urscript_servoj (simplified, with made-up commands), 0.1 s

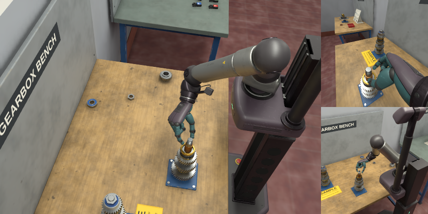R joints -71 45 -61 132 -72 -77 85, 326 264 252, -38 41 -83, 71 70 3, 21, tips 16 21 124, 16 69 126, 7 45 63, -10 43 56, -22 42 51. Torso joints 805. Base. Camera 389 967 1236, 4 -65 -76, -99 -14 6
servoj([-1.2425, 0.7892, -1.0676, 2.3049, -1.2482, -1.3490, 1.4882])
rq_move(200)
set_thumb([0.016, 0.021, 0.124])
set_index([0.016, 0.069, 0.126])
set_middle([0.007, 0.045, 0.063])
set_ring([-0.010, 0.043, 0.056])
set_little([-0.022, 0.042, 0.051])
set_torso([0.805])
set_base([0.000, 0.000, 0.0000])

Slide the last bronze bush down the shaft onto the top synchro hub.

servoj([-1.1855, 0.7554, -1.1418, 2.2945, -1.3507, -1.3924, 1.5049])
rq_move(105)
set_thumb([0.016, -0.003, 0.124])
set_index([0.016, 0.095, 0.125])
set_middle([0.007, 0.044, 0.069])
set_ring([-0.010, 0.041, 0.061])
set_little([-0.022, 0.040, 0.055])
